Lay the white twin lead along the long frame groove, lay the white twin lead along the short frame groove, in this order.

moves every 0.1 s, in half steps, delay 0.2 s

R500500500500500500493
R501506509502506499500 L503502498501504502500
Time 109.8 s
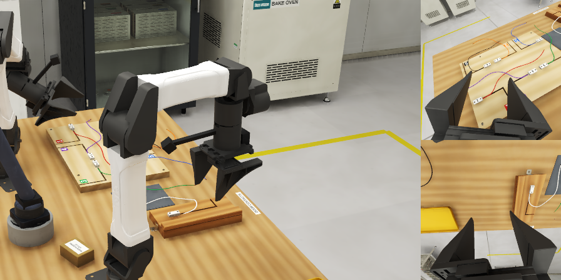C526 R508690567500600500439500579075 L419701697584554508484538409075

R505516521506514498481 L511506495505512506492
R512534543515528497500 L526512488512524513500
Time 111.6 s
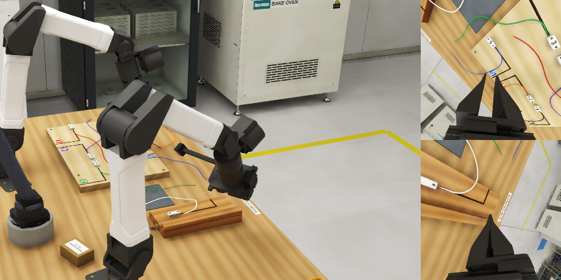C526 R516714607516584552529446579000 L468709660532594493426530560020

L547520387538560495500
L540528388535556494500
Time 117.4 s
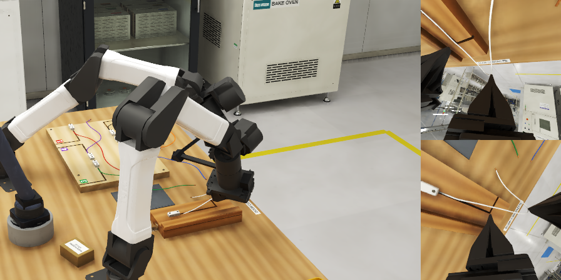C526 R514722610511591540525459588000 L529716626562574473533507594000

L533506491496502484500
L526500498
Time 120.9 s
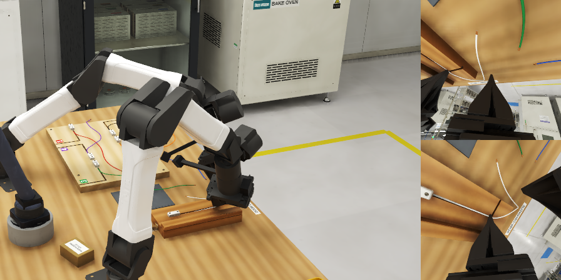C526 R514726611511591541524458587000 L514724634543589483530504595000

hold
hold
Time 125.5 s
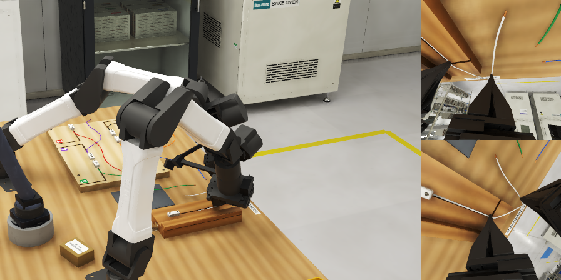C526 R514726611511591541524458587000 L520723630547588497510497599000

L490488527487512499500
L483494532487516499500
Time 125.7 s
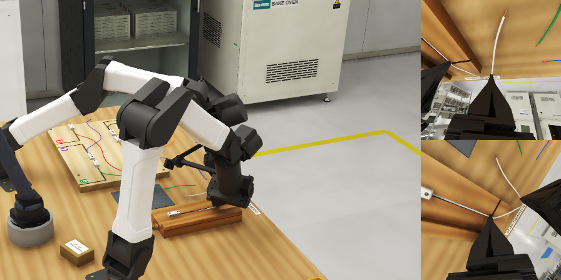C526 R514726611511591541524458587000 L520722630548588495511499599000

L474500529494518505500
L465506520500516507500
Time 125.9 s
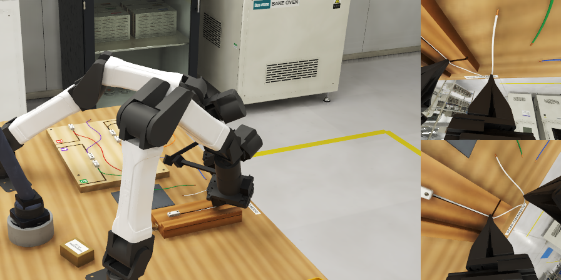C526 R514726611511591541524458587000 L518722634547587487517505598000

L465508513506514505500
L464510511508512504500
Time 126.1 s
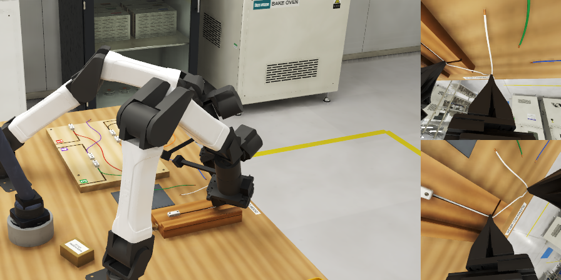C526 R514726611511591541524458587000 L516722636545588485522506597000

L475506513506508501500
L481502508
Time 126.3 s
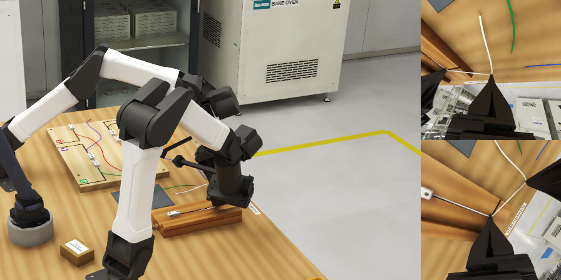C526 R514726611511591541524458587000 L512724636542589484526505596000

L488500511506500501500
hold
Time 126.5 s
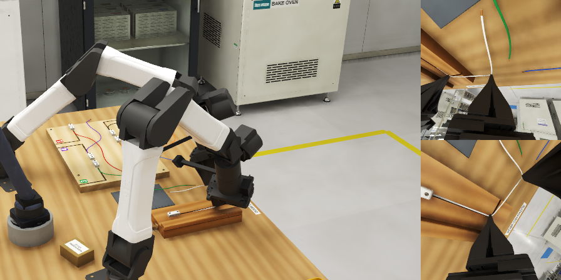C526 R514726611511591541524458587000 L510724636542589483529505596000

hold
L494502512
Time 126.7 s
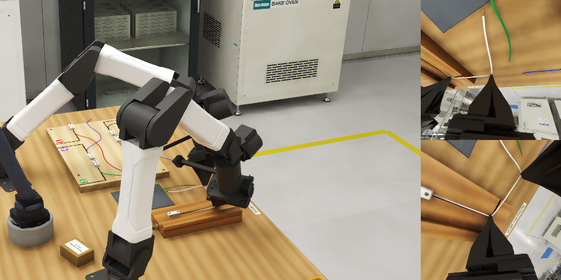C526 R514726611511591541524458587000 L509725636542589483529504596000

L488508511
L481512511
L478514511
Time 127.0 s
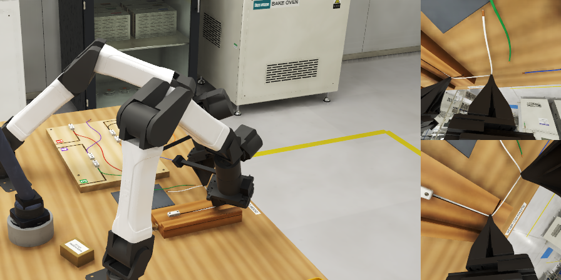C526 R514726611511591541524458587000 L509725635542589483529504596000

L474510509
L471508508
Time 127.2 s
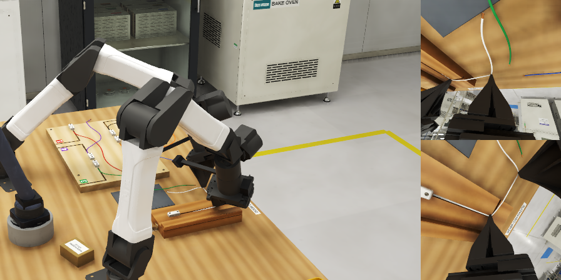C526 R514726611511591541524458587000 L508726635542589483530504595000

L471504508
L475504506505498504500
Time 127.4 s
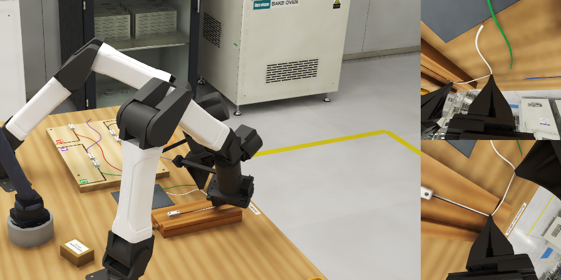C526 R514726611511591541524458587000 L506727634543589483530504595000

L486504501
L496504495
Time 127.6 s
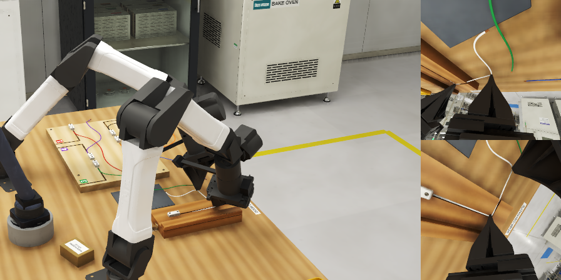C526 R514726611511591541524458587000 L504727633543589483530504595000

L504500492
L509500486
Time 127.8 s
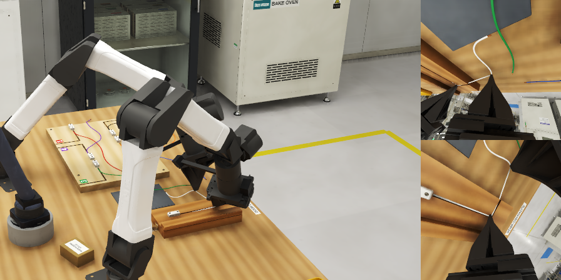C526 R514726611511591541524458587000 L504727632542589483530504595000

L506502488
L503504493
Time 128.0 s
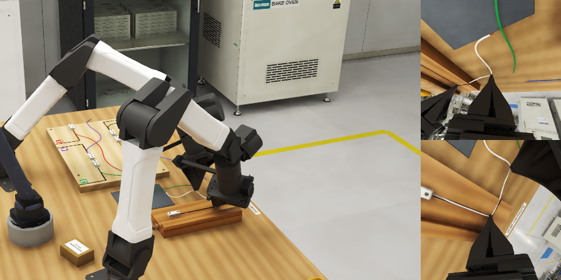C526 R514726611511591541524458587000 L504726631542589485529503596000

L500504503
L499500508
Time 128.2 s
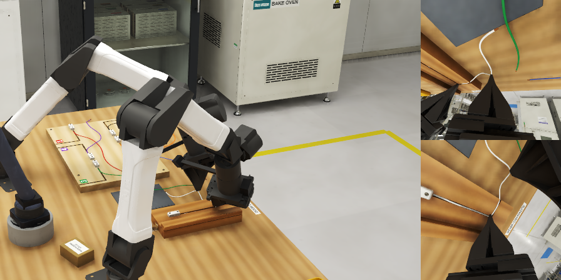C526 R514726611511591541524458587000 L505726630542590485529503596000

L497498512
L495496521
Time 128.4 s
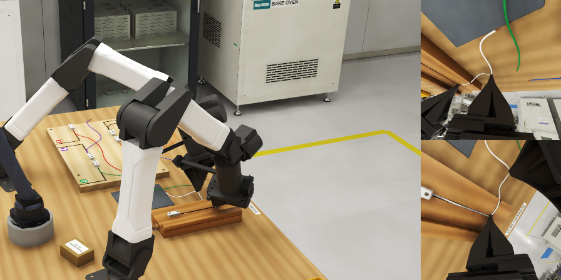C526 R514726611511591541524458587000 L505726631542590485529503596000

L495492524
L496486518
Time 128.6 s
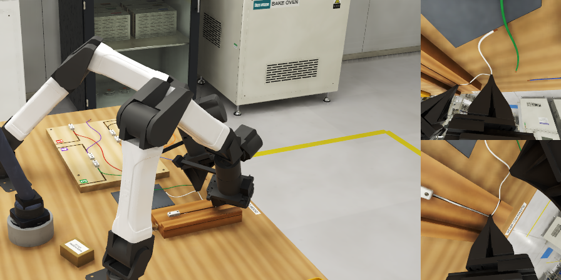C526 R514726611511591541524458587000 L505726633541590485529503596000

L498488511
hold
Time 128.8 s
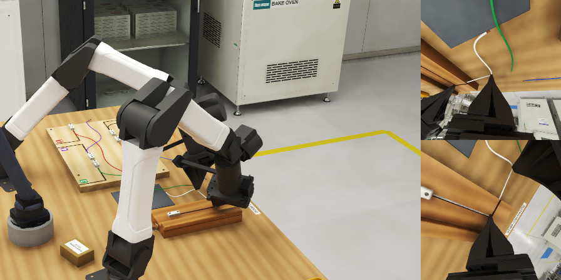C526 R514726611511591541524458587000 L505726634542590484529503596000

hold
R499518498 L497494510503498500516
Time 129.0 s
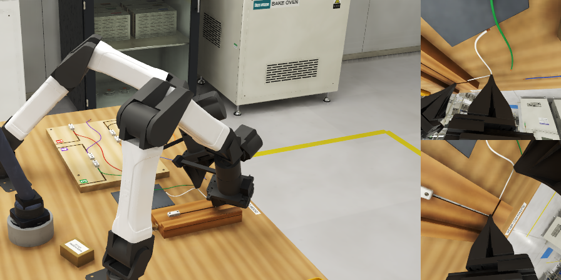C526 R514726611511591541524458587000 L505726634542590484530503595000

R498510497497500500510 L497492510
R495492489497500500507 L495488511
R486476478493500500515 L496480508500500500503
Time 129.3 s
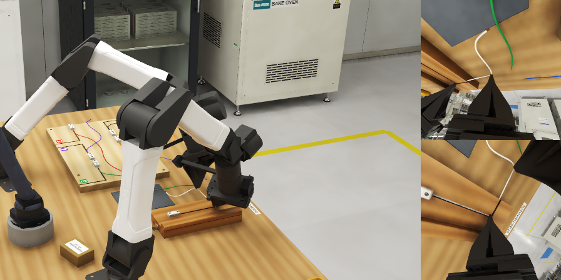C526 R514726611511591541524458587000 L505725634541590485529503596015

R480458465 L492464506
R481442460499502498537 L486448505500500497512
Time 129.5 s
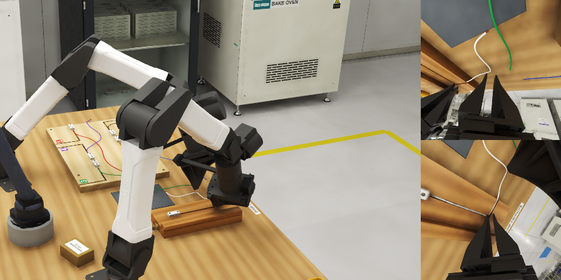C526 R514724611511591541524457587004 L504725634541590485529503596019

R477432458 L472438505
R476436453500500497508 L459432505500500497514
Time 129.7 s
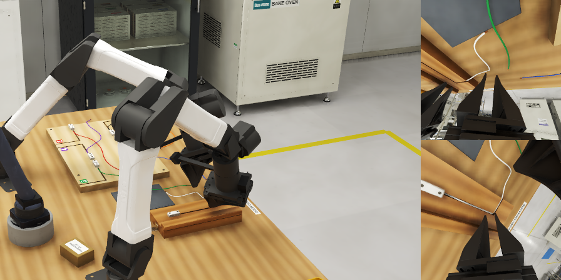C526 R511720607510592539525460588032 L503722635540590485529503596029

R477452458 L446432507
R483470470 L444436511500500500505
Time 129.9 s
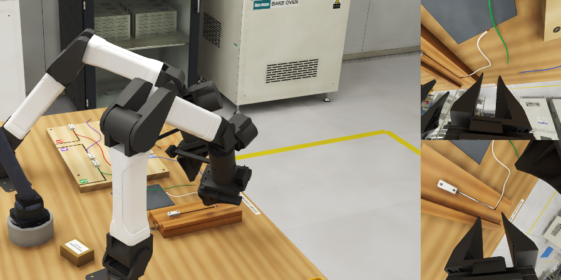C526 R509713603512591540525458587051 L500716635542590485529503596042

R491484484 L451452508501500502500
R495492494 L467468506
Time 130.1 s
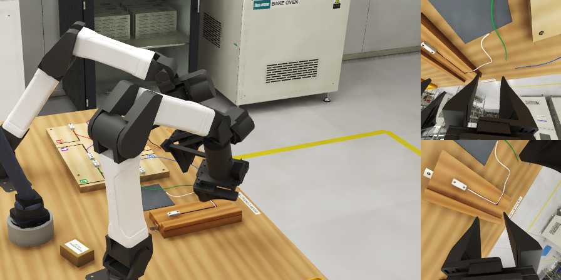C526 R507709599512591540524459588051 L495709636542589485529502596050

L482486503
hold
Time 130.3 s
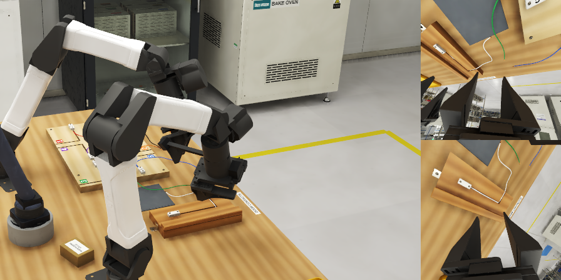C526 R507708598511591539524459588051 L491705636542590485529502596050

L496496505
hold
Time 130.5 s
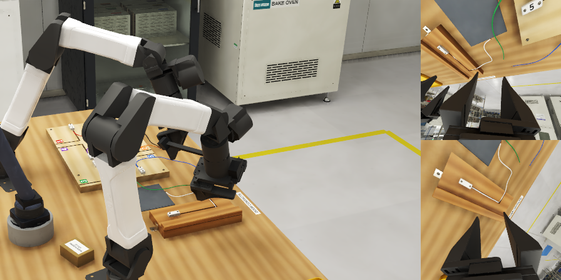C526 R506708598512591539524459588051 L489704636541590485529502596050

hold
hold
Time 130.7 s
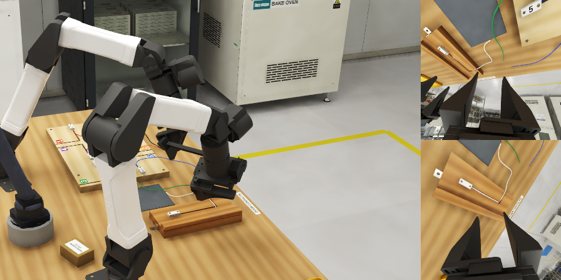C526 R506708598512591539524459588051 L489704636541590485529502596050

hold
hold
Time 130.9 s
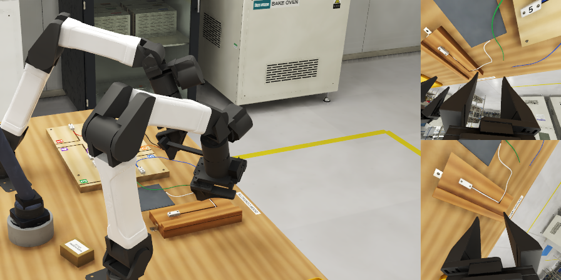C526 R506708598512591539524459588051 L489704636541590485529502596050

hold
hold
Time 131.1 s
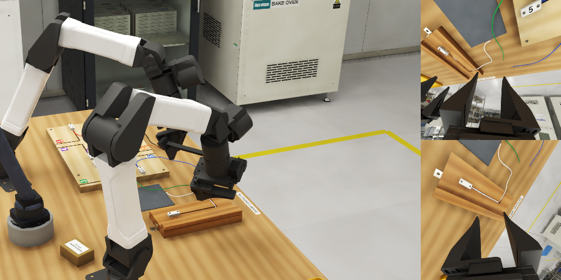C526 R506708598512591539524459588051 L489704636541590485529502596050

hold
hold
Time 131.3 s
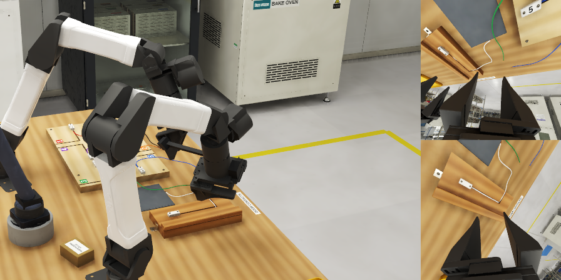C526 R506708598512591539524459588051 L489704636541590485529502596050

done
